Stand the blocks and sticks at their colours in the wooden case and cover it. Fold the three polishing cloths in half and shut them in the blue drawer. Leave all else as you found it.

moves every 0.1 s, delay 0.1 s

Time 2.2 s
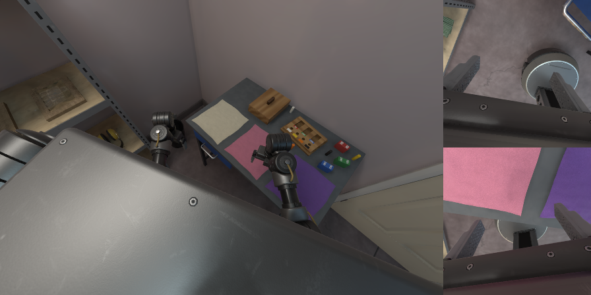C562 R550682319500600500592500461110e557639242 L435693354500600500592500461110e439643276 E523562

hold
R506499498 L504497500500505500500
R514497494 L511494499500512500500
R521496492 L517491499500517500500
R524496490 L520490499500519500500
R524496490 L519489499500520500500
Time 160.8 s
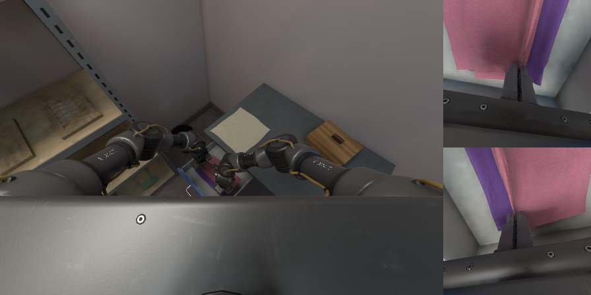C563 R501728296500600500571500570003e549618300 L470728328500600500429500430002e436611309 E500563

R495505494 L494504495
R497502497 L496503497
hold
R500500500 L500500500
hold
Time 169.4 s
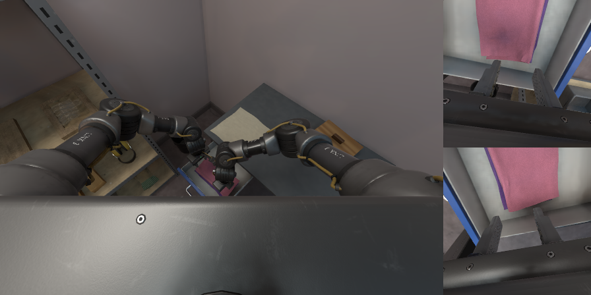C563 R502704296500600501571499570051e555609310 L470704328500600500429500430050e423596318 E500563

R503494504 L504493504
R502496502 L502495502
hold
R500499500
hold
L500500500
R500499501 L499499501
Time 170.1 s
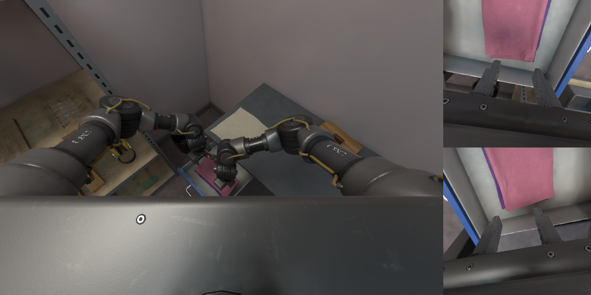C563 R503702298500600501571499570051e556606312 L471702329500600500429500430050e424594320 E500563

R498496508499498500500 L496497506500498500500
R496493518499496500500 L491493513500496500500
R492489529500494500500 L485490520500494500500
R490487536500492500500 L481487525500492500500
R487485543500490501500 L478486530500490500500
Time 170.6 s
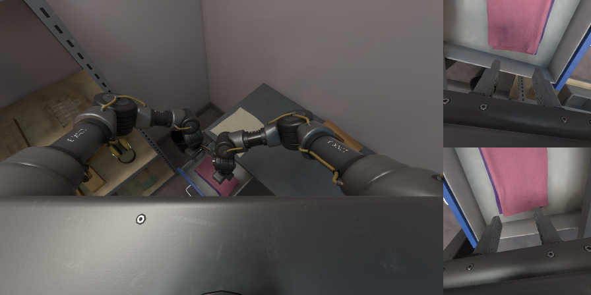C563 R500699306500600500566500575051e555603314 L467699335500600500433500425050e421592320 E500563

R487487545499489500500e484477512 L477487532500489500500
R487491545500489500500e480479509 L478491532500489500500
R488496541500490500500e478484505 L479495529500490500500
R490499535500492500500 L482499524500492500500
R492500530500493500500 L485500521500493500500
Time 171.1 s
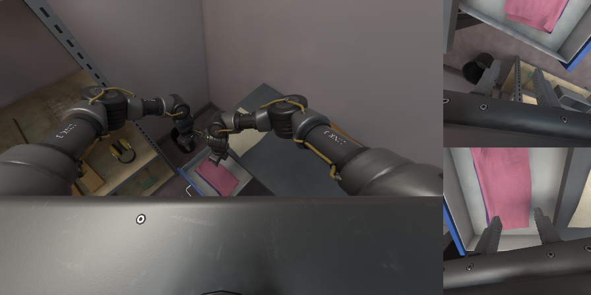C563 R495694327500600499552501585051e547593319 L456694350500600500448500415050e417588322 E500563

R493500524501494500500 L488500517500494500500
R495500518501495500500 L491499513501495500500
R497500510 L495499508
hold
L500500500500500501500
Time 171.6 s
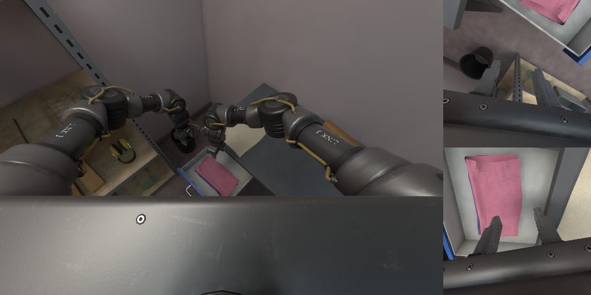C563 R492694336500600499545500589051e539591318 L451694357500600500455500411050e417587322 E500563

hold
hold
hold
B500500499
B501500491
B504500475
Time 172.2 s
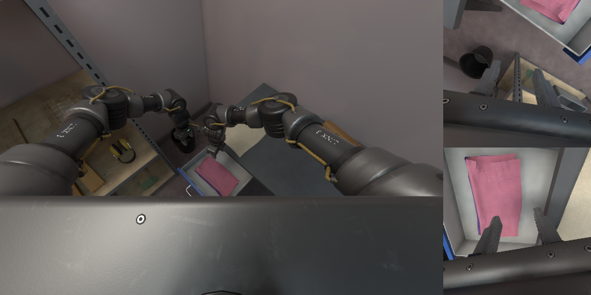C563 R492694336500600500545500589051e539591318 L451694357500600500455500411050e418588322 E500563

B507500457
R503500502 L503500502 B508500444
L504500502 B509499435
R502500500 B510499432
B510499436
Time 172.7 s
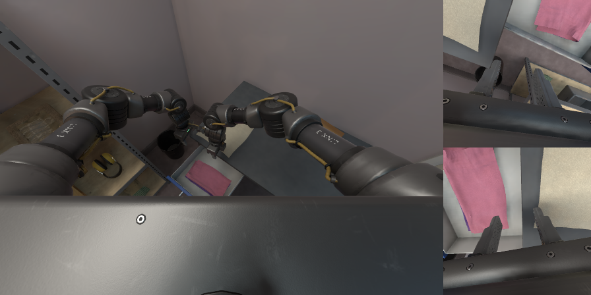C563 R492694336501600500545500589051e539591318 L452694357500600500455500411050e418587322 E500563

B509500444
B507500458
L498500499 B504500473
B503500489
R498499499500500500500 L497500499 B511500499
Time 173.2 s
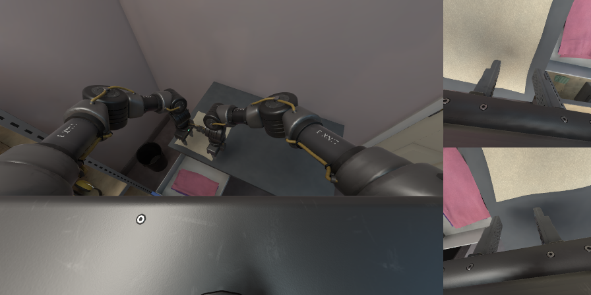C563 R492694336500600499545500589051e539591318 L452694357499600500455500411050e417587322 E500563

L498500499 B526500502
B541500501
B549500500
B549500500
B543500500
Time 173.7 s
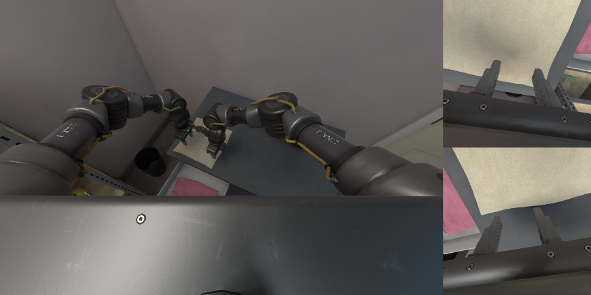C563 R492694337500600500545500589051e539591319 L452694357500600501455500411050e418588323 E500563

B531500500
B514500500
hold
hold
hold
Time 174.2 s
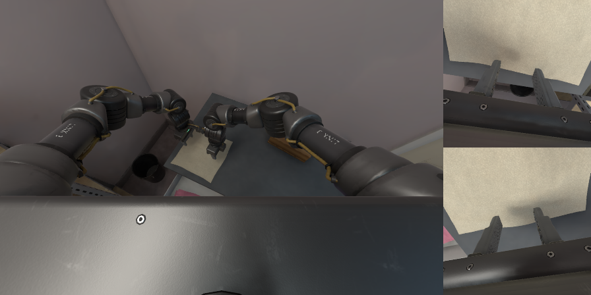C564 R492695334500600499545501589051e540591314 L451695354500600499455499411050e417587318 E500563

hold
hold
hold
hold
hold
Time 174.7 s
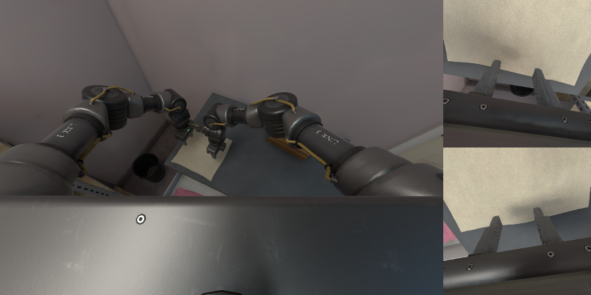C564 R492694336500600499545501589051e539591317 L451695356500600500455500411050e418587321 E500563

hold
hold
R500508501 L501508501
R501516501 L501516501
R501521499 L501521499
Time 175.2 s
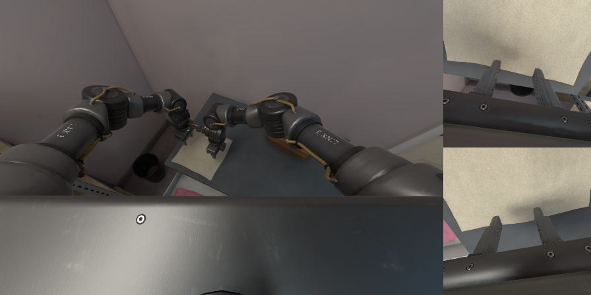C563 R492695337500600500545500589051e539591318 L451695357500600500455500411050e418588322 E500563

R501520498501501500500 L502521498500501500500
R500519497 L502519498
R501516499 L501516499
R500513500 L500512501
R500509500 L500509501
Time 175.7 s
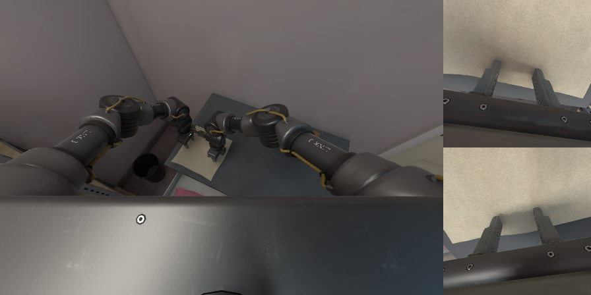C563 R492704336500600500546500589051e535598313 L452704357500600500454500411050e424595320 E500563

R500505499
hold
hold
L500502500
hold
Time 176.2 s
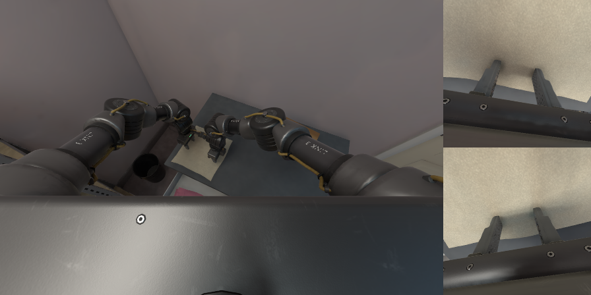C563 R492706336500600500546500589050e534599312 L452706357500600500454500411050e426596319 E500563

R500502500500500500492 L500502500500500500492
hold
hold
hold
R501502500500500500493 L500502500500500500493
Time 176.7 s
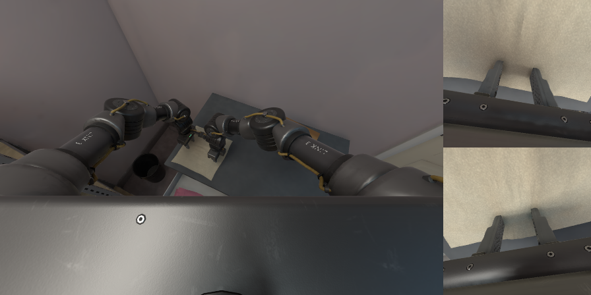C563 R492706336500600500546500589043e533599312 L452706357499600500454500411043e426596319 E500563

hold
R501502501
hold
R501502501500500500492 L500502500500500499493
hold
hold
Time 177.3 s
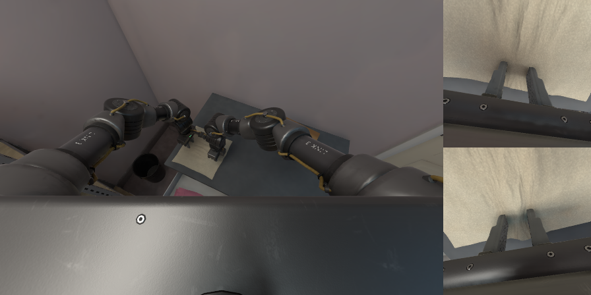C563 R492706336500600500546500589030e534599312 L452706357500600500454500411031e426596319 E500563

hold
R501502501500500500493 L500502500500500500492
hold
hold
hold
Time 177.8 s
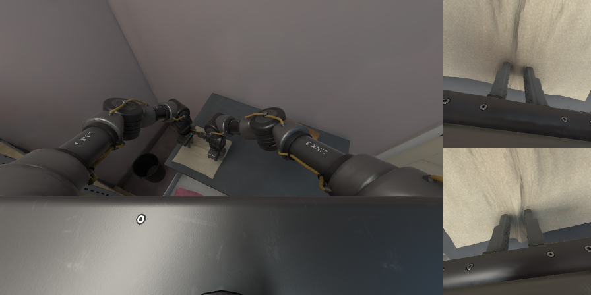C563 R492706336500600500546500589024e534599312 L452706357500600500454500411023e425596319 E500563

R501502500500500500492 L500502501500500500493
hold
hold
R501502501
R501502501500500500494 L500502500500500500494
hold
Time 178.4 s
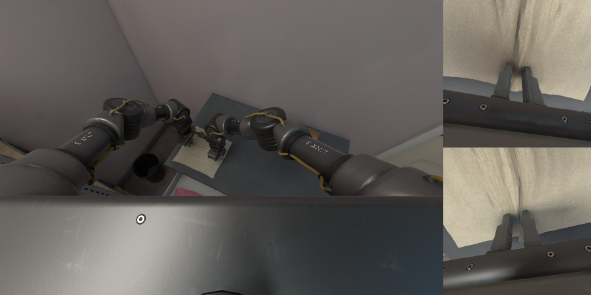C563 R492706336500600500546500589017e534599312 L452706357500600500454500411017e425596319 E500563

hold
hold
R501502501500500500494 L500502500500500500494
R501502500500500500494 L500502500500500500494
hold
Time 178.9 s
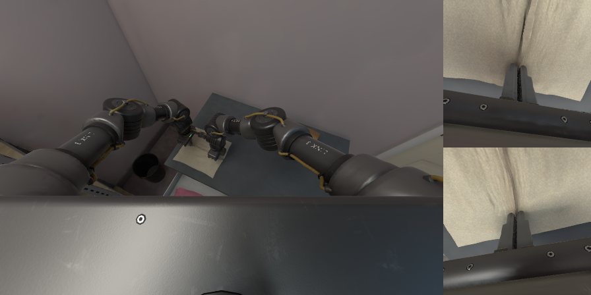C563 R492706336500600500546500589003e534599312 L452706357500600501454501411003e425596319 E500563

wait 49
R500499499 L500499500
R500496499 L500496500
R500491500 L500491500
R500486500 L500486500
R500482500 L499482500
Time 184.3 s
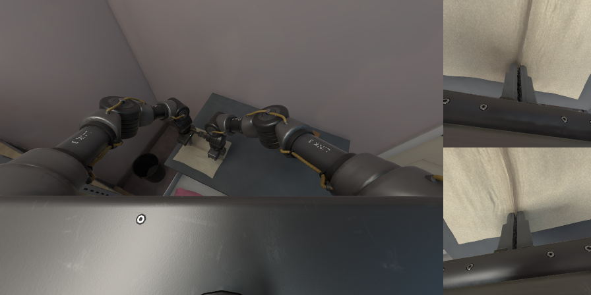C563 R492704336500600500546500589003e536598313 L452704356500600501454501411003e424595319 E500563

R500480500 L499480499
R501477500 L500476500
R500475500 L500474500
R500473500e507481512 L500473500
R500472500 L500473500499500500500
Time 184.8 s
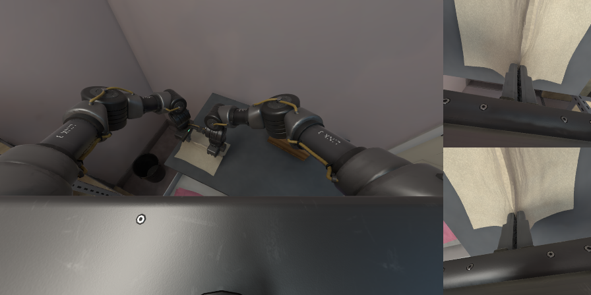C563 R492693336500600500546500589003e541592318 L452693356500600501454501411003e417588322 E500563

R500474499 L500474500
R500476500 L500476500
R500478500 L501478500
R501480500 L501480499
R500481500 L500481500e495485504
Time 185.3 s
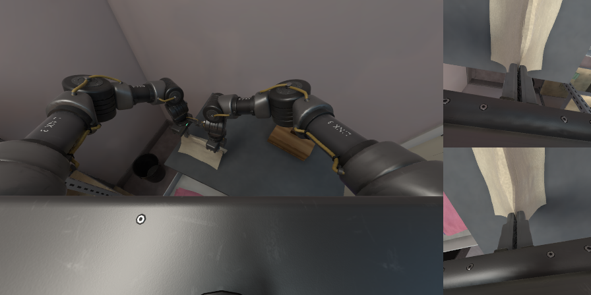C563 R492682336500600500546500589003e544584323 L452682356500600500454500411003e412581324 E500563

R500483499 L499484499
R500485500 L500485500
R500487500 L500487499
R500490500 L500489500
R500492500 L500492500
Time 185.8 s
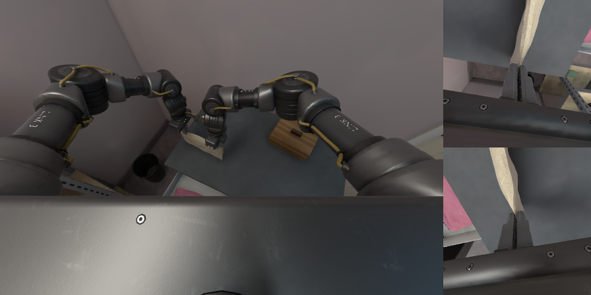C563 R492673336500600500546500589003e546579325 L452673356500600500454500411002e409575325 E500563

R500495500 L500495500
hold
hold
hold
hold
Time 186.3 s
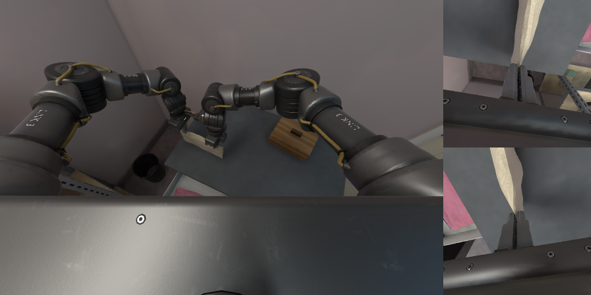C563 R492671336500600500546500589003e546578325 L452671356500600500454500411002e409573325 E500563

hold
hold
hold
hold
hold
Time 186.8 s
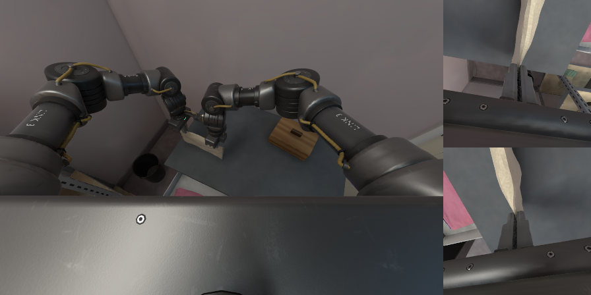C563 R492671336500600500546500589003e546578325 L452671356500600500454500411002e409573325 E500563

hold
hold
hold
hold
hold
B494500500
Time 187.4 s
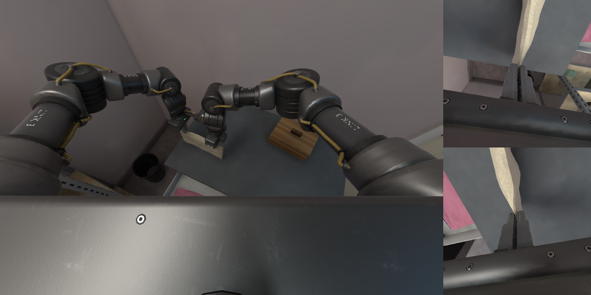C563 R492671336500600500546500589003e546578325 L452671356500600500454500411002e409573325 E500563

B481500500
B465500500
B454500500
B450500500
L501496492 B453500500
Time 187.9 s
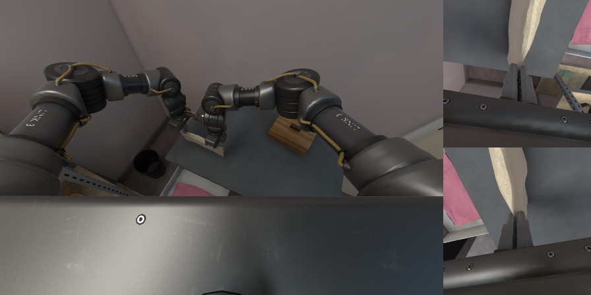C564 R492672334500600499546501589003e547578318 L452672354500600499454499411002e409573318 E500563

B464500500
B481500500
B494500505
B499500517
B497500535
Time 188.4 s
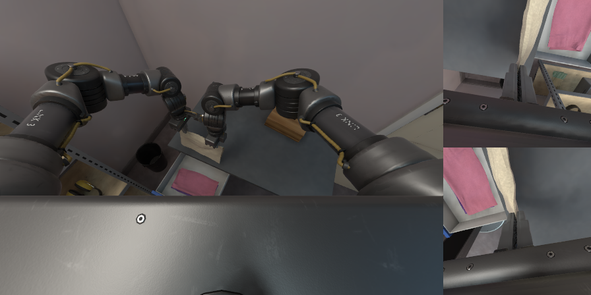C563 R492671336500600501546500589003e546578327 L452671357500600501454500411002e409573327 E500563

L497497495 B493500551
R496496491 B491500562
L496497492 B490500568
B490500566
R502501503 B491500561
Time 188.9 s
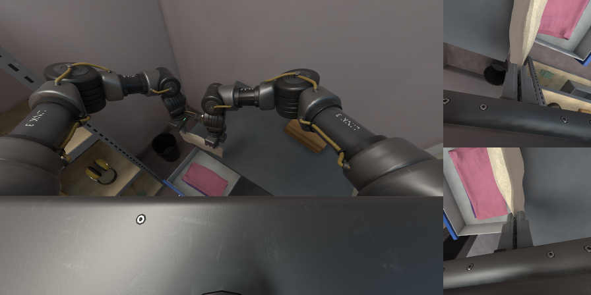C563 R492671336500600500546500589003e547578326 L452671357500600500454500411002e409573326 E500563

R503502504499500500500 L503502504 B494500549
R503501503 B496500534
L501499500 B498500515
R502499498 L502498499
hold
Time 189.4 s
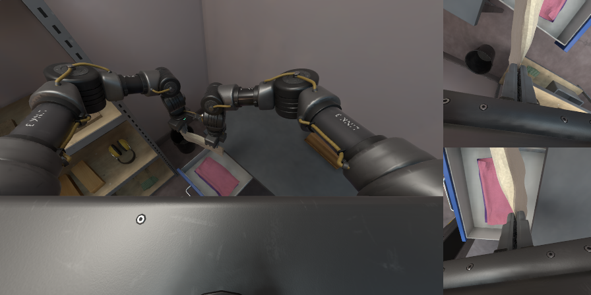C563 R492671336500600500546500589003e547578325 L452671356500600500454500411002e409573325 E500563

hold
hold
L499501500
hold
R499499499
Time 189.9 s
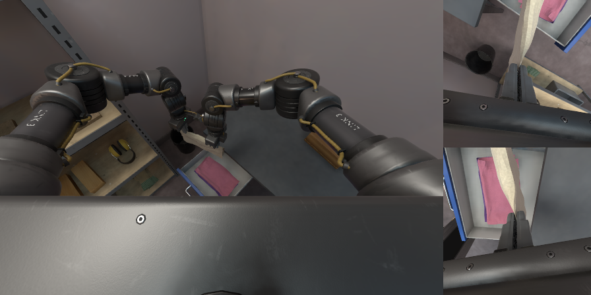C563 R492671335500600500546500589003e546578325 L452671356500600500454500411002e409573325 E500563

hold
hold
hold
hold
hold
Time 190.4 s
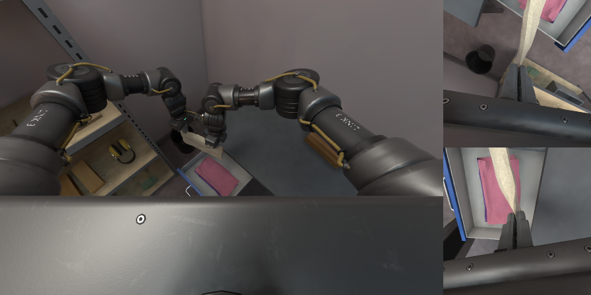C563 R492671336500600500546500589003e546578325 L452671356500600500454500411002e409573325 E500563

hold
hold
hold
R501500499 L501500500
R505500496500502500500 L507500498500502500500
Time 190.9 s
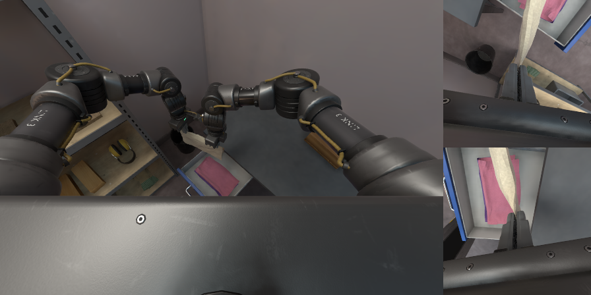C563 R492671336500600500546500589003e546578325 L452671356500600500454500411002e409573325 E500563

R511501492500504500500e511497503 L514501496500504500500
R518501487500505500500e518495504 L523501494500506500500
R524502484500507500500e523497504 L530501492500507500500
R528502480500508500500 L534502491500508500500
R530503479500509500500 L536502491500508500500
